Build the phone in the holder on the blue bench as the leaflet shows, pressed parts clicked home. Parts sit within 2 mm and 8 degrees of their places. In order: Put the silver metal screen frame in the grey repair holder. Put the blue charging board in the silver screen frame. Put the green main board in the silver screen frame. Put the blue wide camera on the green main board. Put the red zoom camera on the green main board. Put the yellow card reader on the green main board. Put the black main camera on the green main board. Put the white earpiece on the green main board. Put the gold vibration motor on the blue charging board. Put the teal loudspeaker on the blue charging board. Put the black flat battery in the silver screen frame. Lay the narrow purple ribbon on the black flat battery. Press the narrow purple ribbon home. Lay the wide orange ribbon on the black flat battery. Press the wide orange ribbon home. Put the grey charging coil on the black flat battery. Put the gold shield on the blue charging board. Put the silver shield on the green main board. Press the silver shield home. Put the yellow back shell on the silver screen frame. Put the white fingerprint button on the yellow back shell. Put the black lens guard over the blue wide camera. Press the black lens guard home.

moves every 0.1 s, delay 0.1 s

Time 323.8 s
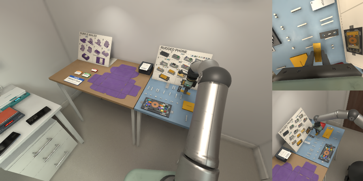C544 R595661409500600501553499585024e570564330

R446498484500463500500
R444499484500461500500
R443500484500461500500
R444500484499462500500
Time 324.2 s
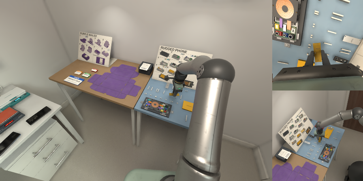C544 R568660401500600501490499599024e562552324

R445500484499462500500
R447502485500464500500
R450502486500466501500
R454503487500468501500
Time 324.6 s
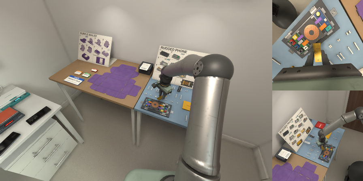C544 R543661394500600501437500578024e556549322

R459505489500471500500
R465507490500476500500
R472508491500481500500
R484505495500489500500
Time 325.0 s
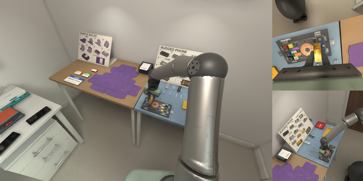C544 R526663389500600501411500545024e552549322

hold
hold
hold
R500503501
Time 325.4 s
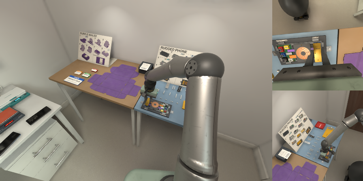C544 R523664388500600501408500539024e552549323

R500506501500499500500
R501506501500498500500
R502505501500497500500
R500503500500501500500
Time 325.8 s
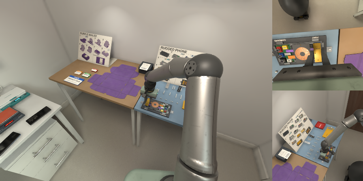C544 R523666388500600500407500538024e552550324

R499501499500505500500
R499501499500502500500
R501501499500498500500
hold
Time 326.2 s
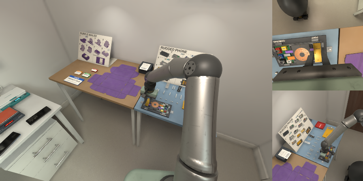C544 R523667388500600501408500540024e552550324

R500502500
R500504500
R500507500500501500500
R500511500
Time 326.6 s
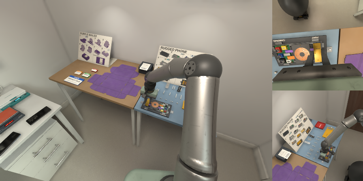C544 R523667389500600501408500539024e552551324

R500514500
R500514499
R500513499
R500508499
R500503499
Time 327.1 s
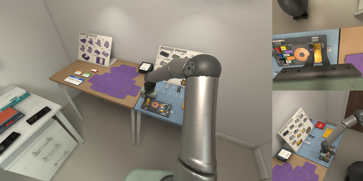C544 R523667389500600501408500539024e552551325

R500502499
hold
hold
R500500499
R500498499
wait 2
R500499499
R500501499500500500510
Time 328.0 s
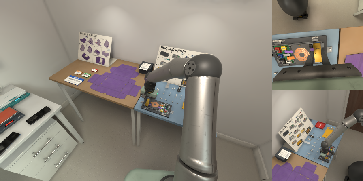C544 R523667388500600501408500539024e552550324

R500501499499500500504
R501501499499500500500
hold
R500500500
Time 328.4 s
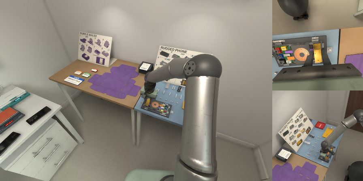C544 R523667388500600501408500539028e552551324

R500497500
R500492500
R500488500
R502487502500503500506
R510490511500520500500
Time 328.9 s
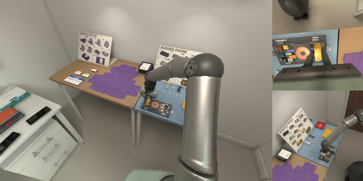C544 R523664388500600501408500539028e552549323

R519494519500538500500
R522496523500545500500
R523497523499546500500e491508508
R522499522499546500500
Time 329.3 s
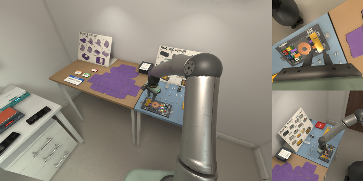C544 R532661397500600500444500583034e549551325

R522499522500546500500
R522499522501545500500
R521499522500543500500
R521500521500542500500
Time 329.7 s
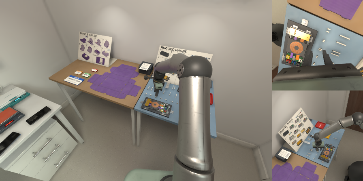C544 R541660406500600500512500599034e547556330

R521500520500542500500
R520499520500540500500
R519500520500539500500
R518500518500537500500
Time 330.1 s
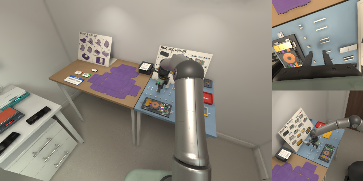C544 R550660416500600500569501573034e547563335

R517500517500535500500
R516500517500533500500
R516501516500532500500
R516501515501531500500
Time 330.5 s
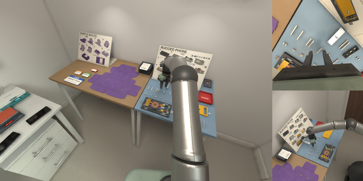C544 R557659423499600499595501533034e547570339

R515501514501529500500
R513501513500526500500
R512501512500524500500
R511502511500522500500
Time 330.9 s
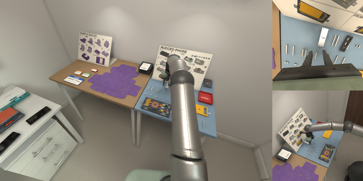C544 R564660430499600500599501483034e549581344

R509503510500519500500
R505502506500511500500
hold
hold
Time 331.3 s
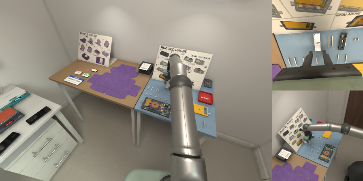C544 R567661433499600500592500461034e550586345

R500500500500500500500
hold
R500502499
R498511495
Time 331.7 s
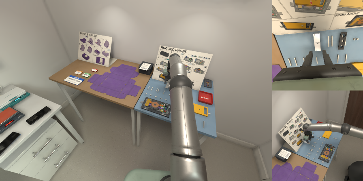C544 R567661433499600500592500461034e550586346

R496519491500500499500
R497518493
R499515497
R500510500
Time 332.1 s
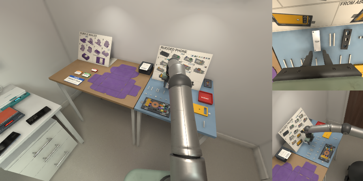C544 R566668430500600500592500461034e549584345

R500506500
hold
hold
hold
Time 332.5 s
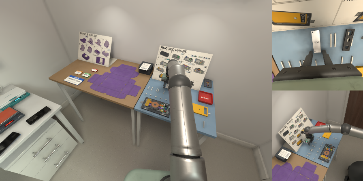C544 R566670430500600500592500461034e549585345

R500500500500500500481
hold
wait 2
R500499500
R500496500
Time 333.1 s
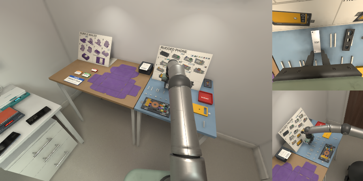C544 R566670430500600500592500461024e549585345

R500493500
R500491500
R500490500
R500489500
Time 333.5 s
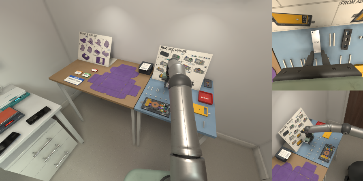C544 R566666430500600500592500461024e549583345

R500492500
hold
R500500500
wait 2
R495495487
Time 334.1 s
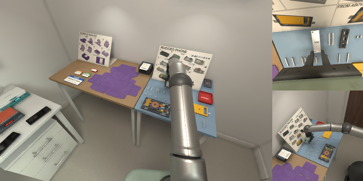C544 R566664430500600500592500461024e549582344

R490490472
R486489460
R484494453
R482496448499501501500
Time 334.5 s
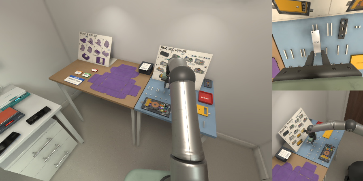C544 R563661419500600501592500461024e545567337

R480498444
R480500443
R480501443
R481503445
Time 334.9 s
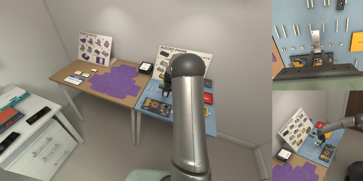C544 R554660395500600501592501460024e540548323

R482505450499501500500
R485508459
R490509469
R494507483
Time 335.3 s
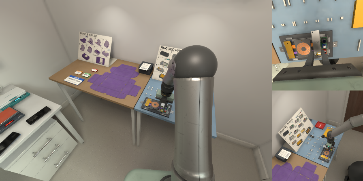C544 R546663371500600500591500460024e536538310

R498502495
hold
R500500500
R500501500
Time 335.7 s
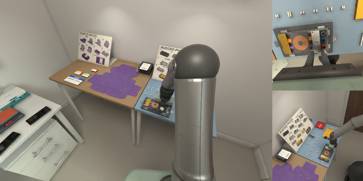C544 R545664368500600500591500460024e536537310

R500503501
R500505501
R501505501499498500500
R502504500500497500500
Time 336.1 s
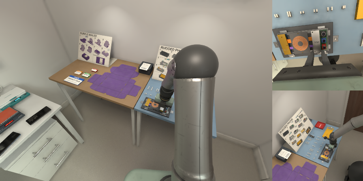C544 R545666369500600499592500460024e536538311

R500503500500501500500
R498502500500505500500
R499502500500502500500
R502501499500498500500e497501500
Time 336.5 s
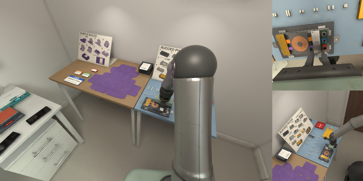C544 R545666369499600499591500458024e536539311

R501501500e497501501
hold
hold
hold
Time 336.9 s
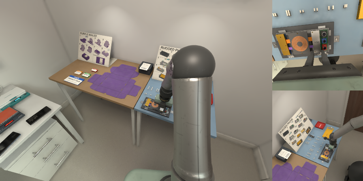C544 R545666369499600499592500460024e535539312

hold
R500502500500501500510
R500502500500501500504
hold
hold
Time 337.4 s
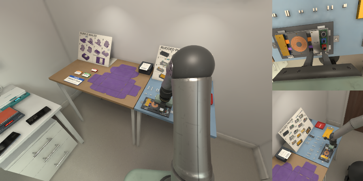C544 R545667369500600499591500459028e535539312

R499498500
R499494500
R502493504
R506496513
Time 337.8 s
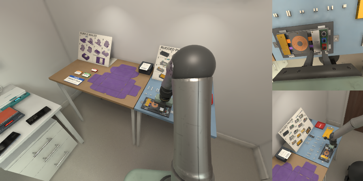C544 R545665369499600499591500459028e535538311

R508500519
R509501520501499500500
R507500515501500499472
R503500507
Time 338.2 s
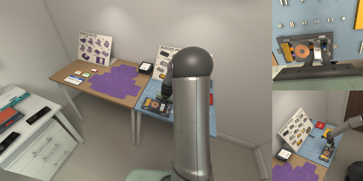C544 R549665377500600500591500459026e536541315

R500500502500500500500
hold
R500501500
R499503500
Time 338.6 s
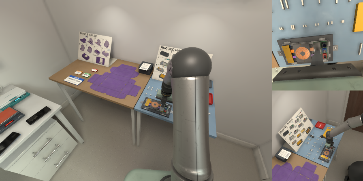C544 R549665378500600500591500459000e536542315

R500504500
R500503500
R500502500
R500502500
hold
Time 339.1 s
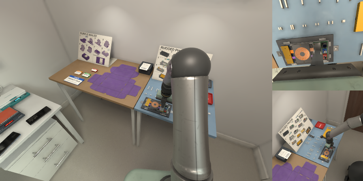C544 R549666378500600500591500460000e536542316

hold
R500505500
R500508500
R500511500
R500512500
R500512500
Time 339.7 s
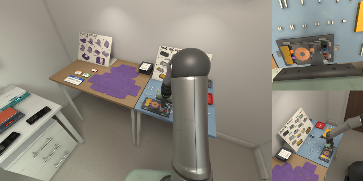C544 R549666378500600500591500460000e536542317

hold
R500507500
R500503500
R500502500
hold
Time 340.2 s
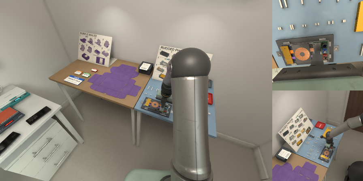C544 R549666378500600500591500460000e536542316

hold
R500497499
R500492499
R500488500
R504487501500503500523
R525490500500518500500
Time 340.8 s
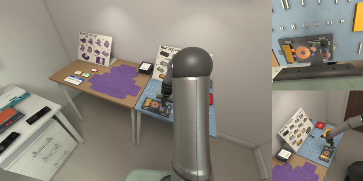C544 R549663377500600500591500459000e536541314

R548494499500534500530
R558498499500541500500
R558499500500541500523
R555500500500539500500
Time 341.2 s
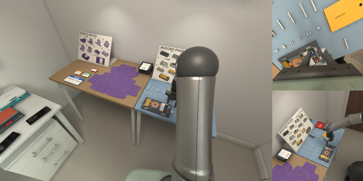C544 R566660377500600500565500424046e540541315

R553501499500538500522
R549502499500536500500
R546502499500533500500
R542502499500530500500
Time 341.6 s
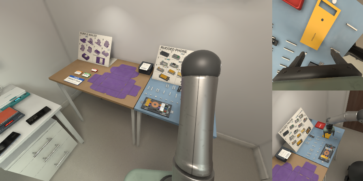C544 R590660377500600500512500401091e547546320

R538502500500527500500
R533503500500523500500
R527504500500519499500
R516503500501511499500
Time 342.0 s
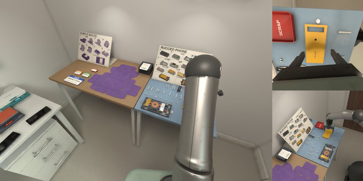C544 R609661377499600500466499406091e554553326

R504501500
R500499500500500500500
R500500500
R499502500
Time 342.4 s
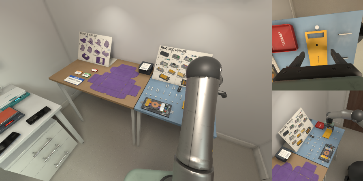C544 R611662377500600500460500408091e555554327

R495510502
R491519505
R494520504
R498515501
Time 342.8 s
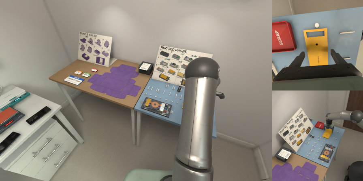C544 R609667378500600500460500408091e555557329

R500509500
R500506500
R500503500
R500501500
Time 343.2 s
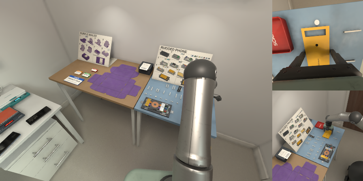C544 R609671379500600500460500408091e555558330

hold
hold
R500500500500500500481
hold
hold
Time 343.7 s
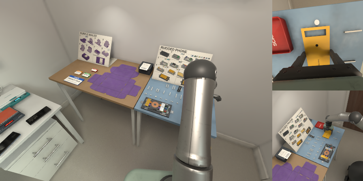C544 R609671379500600500460500408081e555558330

hold
R500498500
R500495500
R500492500
R500489500
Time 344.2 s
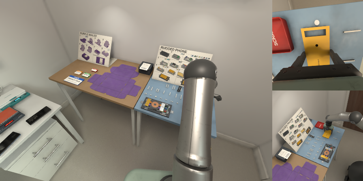C544 R609670379500600500460500408081e555558330

R500487500
R500487500
R500490500
hold
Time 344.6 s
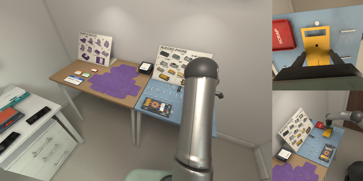C544 R609664379500600500460500408081e554555328

R500499500
hold
hold
R488495501
R474491502
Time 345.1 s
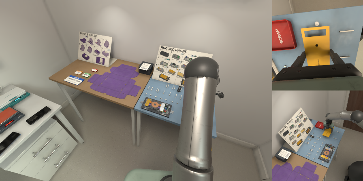C544 R607663379500600500460500408081e552554327

R463491502
R458494502e471490493
R452496502
R447497502
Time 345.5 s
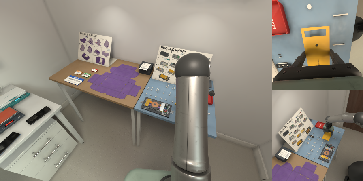C544 R588660379500600500460500408081e540549323

R446498503
R444500503
R444501503
R447502503
